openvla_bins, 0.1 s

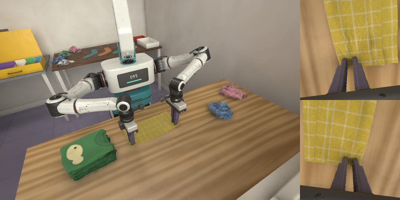R -98 222 790, 6 81 58, 48 49 -73, 14. L 150 131 890, 6 81 58, -48 -49 73, 14. Base. Camera 1450, -6 -81 -59

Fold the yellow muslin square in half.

128 127 129 127 128 128 22 127 128 129 128 128 128 23 128 128 128
